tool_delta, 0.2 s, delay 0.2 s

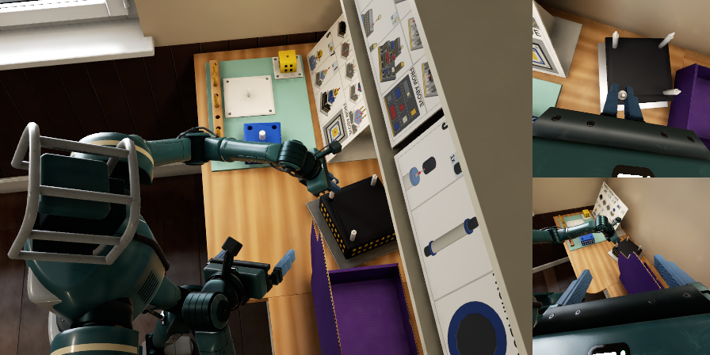R -27 1108 485, 41 56 72, 91 -33 -26, 110. L 158 1461 834, 55 83 8, 14 0 -99, 12. Base. Camera 1623, -1 86 51, 100 1 0

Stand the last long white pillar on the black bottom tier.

R500500500 L485501524500500500496 B500500500
